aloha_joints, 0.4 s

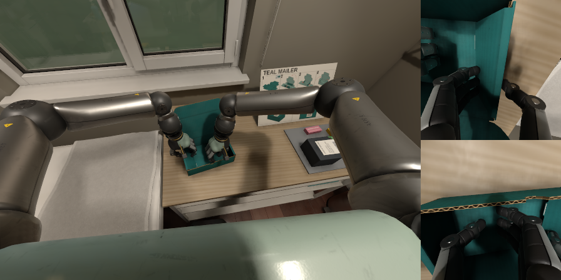R joints 83 25 -106 98 -66 -5 57, 478 -65 22, -3 12 -99, -25 96 13, 19, tips 0 -18 144, 23 19 146, 0 18 147, -23 18 147. L joints 81 28 -99 99 -72 -9 84, 493 85 42, 2 -10 -99, -25 96 -11, 36, tips 0 26 144, 23 -28 146, 0 -28 146, -23 -28 147. Torso joints 734. Base. Head -5 55. Camera 124 -6 670, 57 -5 -82, -9 -100 0
[1.407, 0.494, -1.722, 1.730, -1.260, -0.161, 1.462, 0.28, 0.000, 0.026, 0.144, 0.023, -0.028, 0.146, 0.000, -0.028, 0.146, -0.023, -0.028, 0.147, 1.447, 0.433, -1.848, 1.705, -1.150, -0.090, 0.990, 0.15, 0.000, -0.018, 0.144, 0.023, 0.019, 0.146, 0.000, 0.018, 0.147, -0.023, 0.018, 0.147, 0.734, 0.000, 0.000, 0.000, -0.087, 0.961]

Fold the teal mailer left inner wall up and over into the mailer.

[1.403, 0.503, -1.725, 1.729, -1.256, -0.163, 1.452, 0.21, 0.000, 0.022, 0.143, 0.023, -0.022, 0.146, 0.000, -0.023, 0.146, -0.023, -0.023, 0.146, 1.429, 0.438, -1.855, 1.689, -1.127, -0.090, 0.966, 0.26, 0.000, -0.032, 0.148, 0.023, 0.019, 0.146, 0.000, 0.018, 0.147, -0.023, 0.018, 0.147, 0.733, 0.000, 0.000, 0.001, -0.085, 0.961]
